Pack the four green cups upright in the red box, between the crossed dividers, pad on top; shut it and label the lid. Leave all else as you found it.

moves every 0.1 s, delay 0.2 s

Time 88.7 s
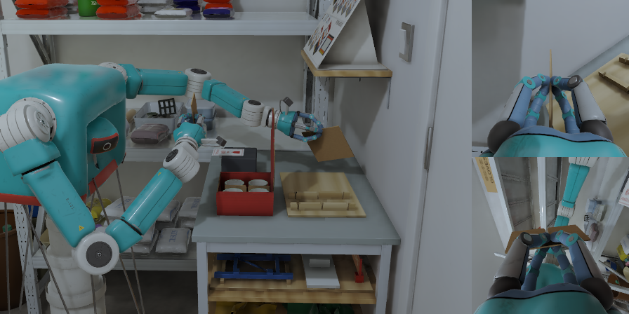C518 R467588616507470595431567526002t500491622i509500623m500507623r492500623e417642525 L560606646594520472477474406002t500508622i508500622m500493622r491500622e462581714

R500498497i486505492m498482488r513505492 L501498493500501500500
R499499498i486505492m498482488r513505492 L500498496
R499499499i486505492m498482488r513505492
Ri486505492m498482488r513505492 L500499499
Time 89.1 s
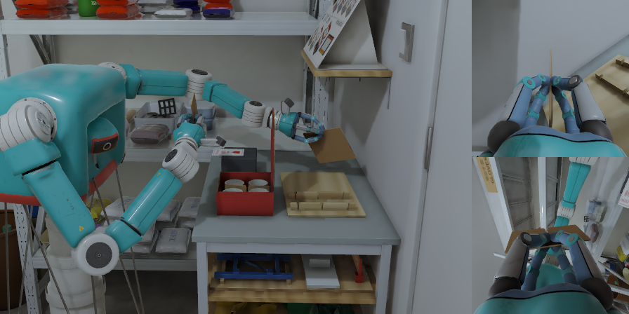C518 R467588615509470595432568528002t500491622i509500623m500507623r493500623e416643524 L560606643593520470476474407002t500508622i508500622m500493622r491500622e463581712

Ri486505493m498482488r513505493
Ri486505493m498482488r513505493
Ri486505492m498482488r513505493 L499498500
Ri486505492m498482488r514505492 L499498499500501500500
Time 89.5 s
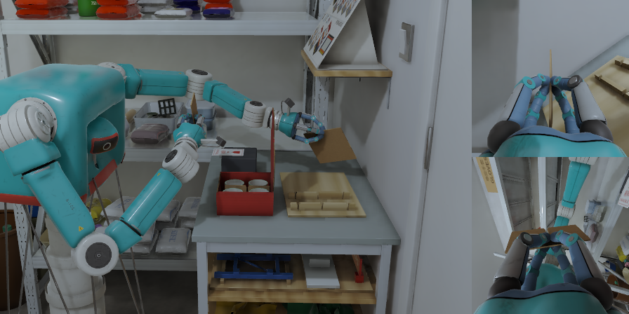C518 R467588614509470595432568527002t500491622i509500623m500507623r493500623e416643524 L560606642593520470476474407002t500508622i508500622m500493622r491500622e463581712

Ri486505492m498482488r514505492
Ri486505492m498482488r513505492
R501500500498500497500i486505492m498482488r513505492 L494495504499502498500 B500500500
R504502500495501491500i486505492m498482488r513505492 L486490510498505496500e489494518
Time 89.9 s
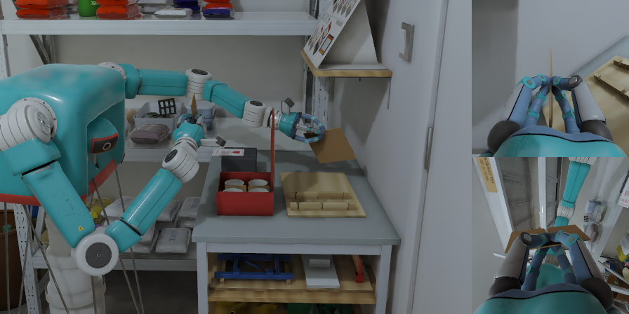C518 R467588614509470595432568527002t500491622i509500623m500507623r493500623e416643524 L560606642593520469475474407002t500508622i508500622m500493622r491500622e463581712

R507504501491501483500i486505492m498482488r513505493 L476486519497510494500e480486531
R509506500487501476500i486505492m498482488r513505493 L463479524498516493500
R512507499485500473500i486505492m498482488r513505493 L458481526500521494500
R515508499484500471500i486505492m498482488r514505492 L458485524503525497500
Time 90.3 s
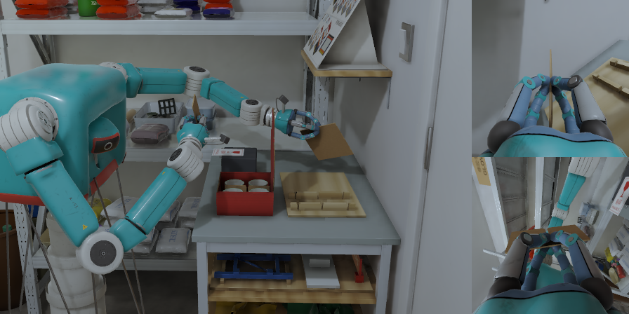C518 R469590615506476597442578523002t500491622i509500623m500507623r493500623e420640523 L555603646591514462466473410002t500508622i508500622m500493622r491500622e458578719

R514509499484499471500i486505492m498482488r514505492 L458491521507527499500
R513508499484497471500i486505492m498482488r513505492 L461495517511527500500
R513508499485495471500i486505492m498482488r513505492 L466499513513526501500
R514508498485494471500i486505492m498482488r513505492 L470500508515526502500
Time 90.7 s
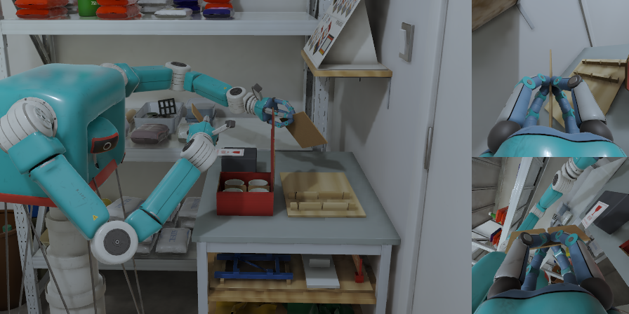C518 R475595614499501600485599499002t500491622i509500623m500507623r493500623e433630517 L534597657570514430433479429002t500508622i508500622m500493622r491500622e437580738

R513508498484493471500i486505492m498482488r512505493 L473501502515524505500
R513508498484492472500i486505492m498482488r512505493 L476501496514522508500
R514508497485490472500i486505492m498482488r513505493 L480503492512518510500
R514508497485488473500i486505492m498482488r513505492 L487503490510512509500e513487492
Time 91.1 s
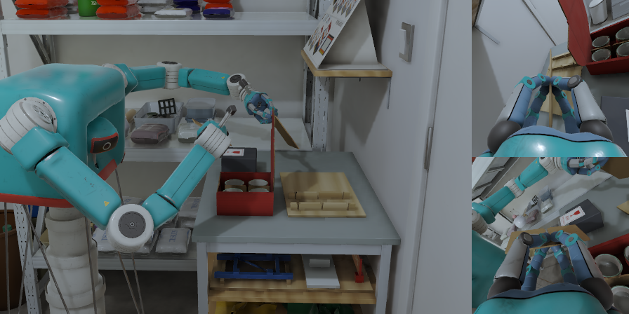C518 R481600614494525597529593478002t500491622i509500623m500507623r493500623e442619515 L521598659540533415412487454002t500508622i508500622m500493622r491500622e436575739

R513507496485487474500i486505491m498482488r513505492 L492502491506507506500e509491494
R512507496484486474500i486505492m498482488r513505492 L496500496503503503500
R512506496484485474500i486505492m498482488r513505493
R513508496484484476500i486505492m498482488r513505493 L499499500
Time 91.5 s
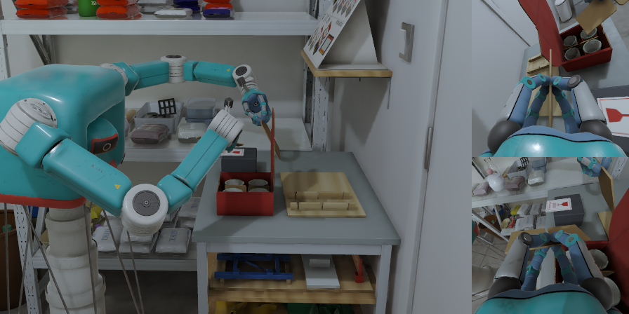C518 R487604612492545589562572469002t500491622i509500623m500507623r493500623e448611516 L516600655523547415408482466002t500508622i508500622m500493622r491500622e440572736

R513508496484483477500i486505492m498482488r513505493
R513507496484481477500i486505492m498482488r514505492
R512506495484480479500i486505492m498482488r514505492
R511507495484479480500i486505492m498482488r513505492
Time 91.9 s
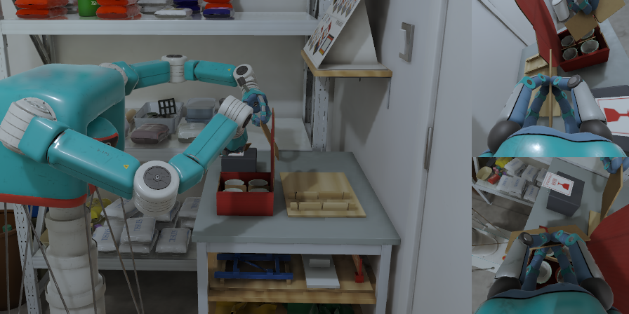C518 R493609610493570572592532477002t500491622i509500623m500507623r493500623e456597519 L516600655522548415408482466002t500508622i508500622m500493622r491500622e441571736

R510507495484478481500i486505492m498482488r513505492
R510507496484476482500i486505492m498482488r513505492e506483516
R509507496485475484500i486505492m498482488r512505493
R507508496485475486500i486505492m498482488r513505493
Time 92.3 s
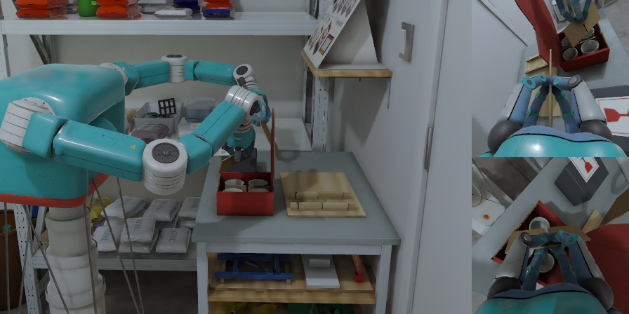C518 R499613607496586551600501505002t500491622i509500623m500507623r493500623e459587525 L516600655522548415408482466002t500508622i508500622m500493622r491500622e441571736

R505507497485474487500i486505492m498482488r513505493
R504507499486473488500i486505492m498482488r513505492
R502507500489476491500i486505492m498482488r514505492
R501505499491481494500i486505492m498482488r514505492
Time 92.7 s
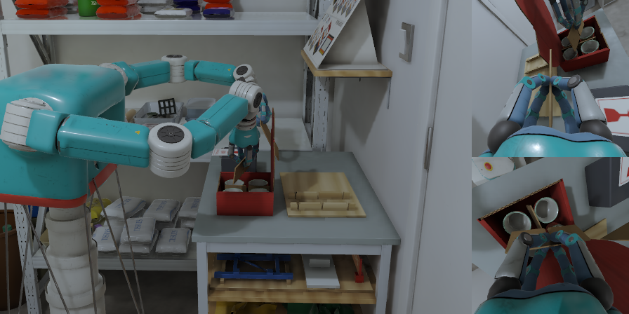C518 R502617605499595530589487544002t500491622i509500623m500507623r493500623e461581532 L516600655522548415408482466002t500508622i508500622m500493622r491500622e441571736

R500502499494488496500i486505492m498482488r513505493
Ri486505492m498482488r513505493
Ri486505492m498482488r513505492
R499499500i486505492m498482488r514505492
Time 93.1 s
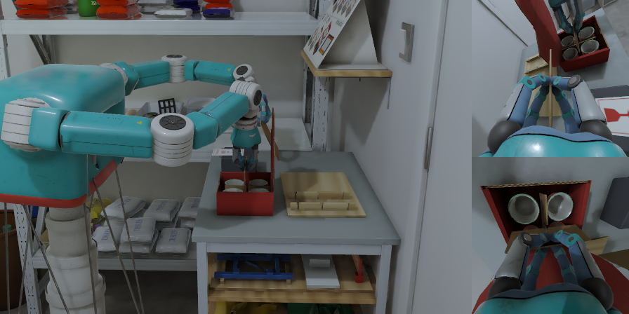C518 R503620604501598519574486566002t500491622i509500623m500507623r493500623e461578536 L516600655522548415408482466002t500508622i508500622m500493622r491500622e441571736

Ri486505492m498482488r514505492
Ri486505492m498482488r513505493
Ri486505492m498482488r512505493
Ri486505492m498482488r513505492
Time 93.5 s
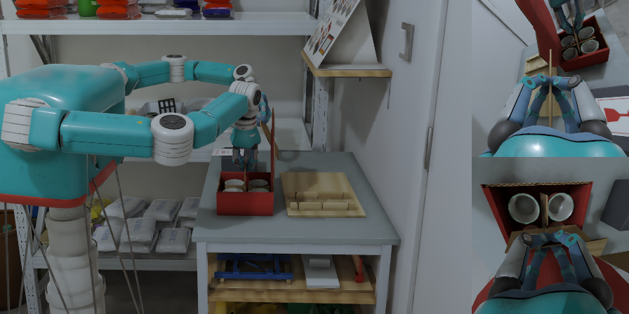C518 R503620605501598519574486566002t500491622i509500623m500507623r493500623e461579536 L516600655522548415408482466002t500508622i508500622m500493622r491500622e441571736

Ri486505492m498482488r514505492 L498499500
Ri486505492m498482488r513505492
Ri486505492m498482488r512505493
Ri486505492m498482488r512505493
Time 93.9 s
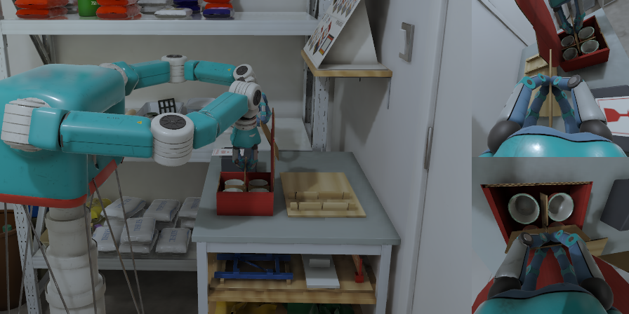C518 R503620605501598520574486565002t500491622i509500623m500507623r493500623e461579535 L516600655522548415408482466002t500508622i508500622m500493622r491500622e441571736

R500499500i486505492m498482488r513505492
R501503501502499497500i486505492m498482488r513505492
R502508502503499495500i486505492m498482488r513505492
R501509501i486505492m498482488r513505493
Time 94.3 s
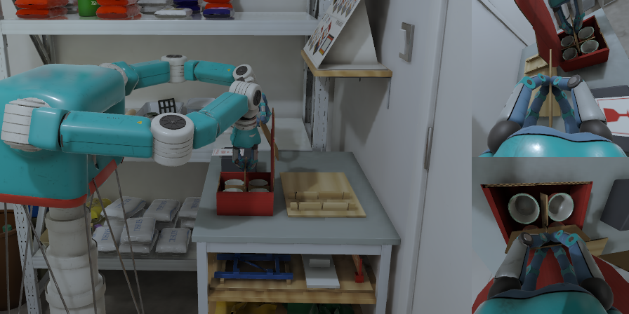C518 R503620605502598520574486565002t500491622i509500623m500507623r493500623e461579535 L516600655522548415408482466002t500508622i508500622m500493622r491500622e440571736

R500508500501500499500i486505492m498482488r513505493
R499508500i486505492m498482488r513505493
R499509500i486505492m498482488r514505492
R499510500i486505492m498482488r514505492
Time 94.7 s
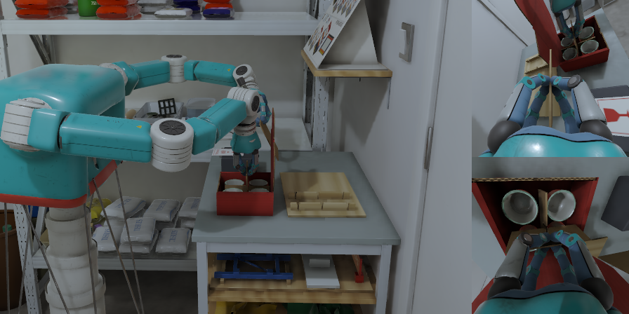C518 R504624605505597523573481566002t500491622i509500623m500507623r493500623e461582533 L516600655522548415408482466002t500508622i508500622m500493622r491500622e440571736

R499511500i486505492m498482488r514505492
R499510500i486505492m498482488r513505492
R500508500i486505492m498482488r513505492
R500507500i486505492m498482488r513505492
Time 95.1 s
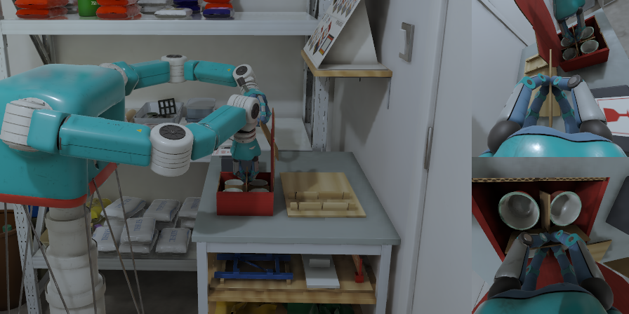C518 R504629605505597523573481566002t500491622i509500623m500507623r493500623e461584533 L516600655522548415408482466002t500508622i508500622m500493622r491500622e440571736

R499507500i486505492m498482488r513505493
Ri486505492m498482488r513505493
Ri486505492m498482488r512505493
R499503499500500500500i486505492m498482488r513505492
